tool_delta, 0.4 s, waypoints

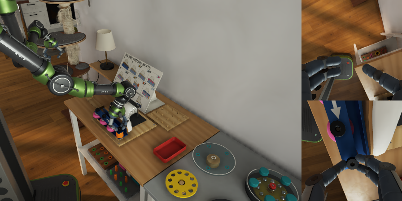R -150 854 987, 6 100 3, 85 -6 53, 17, tips 0 -18 145, 12 16 147, -12 16 146. L -670 711 1554, 0 100 0, 98 0 22, 38, tips 0 28 129, 12 -27 131, -12 -27 130. Base. Camera 960, 2 56 83, 100 -3 0

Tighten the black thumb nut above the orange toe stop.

R500500500501494617486t500511496i500491497m500493498 L500500500500501500500t500499500i500500500m500500500 B500500500
